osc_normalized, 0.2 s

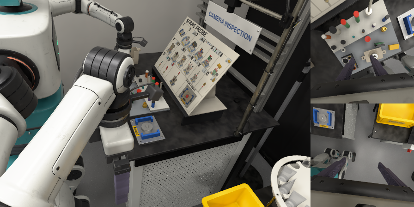R 230 -350 224, 0 0 -100, 0 -100 0, 128. L 404 224 79, 0 0 -100, -35 -94 0, 61. Base. Camera 179 -633 653, 33 70 -63, 93 -35 9

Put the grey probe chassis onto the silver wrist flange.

[0.000, 0.000, 0.000, 0.000, 0.000, 0.000, -1.00, -0.021, 0.256, -0.027, -0.007, -0.007, 0.236, 0.05, 0.000, 0.000, 0.000]
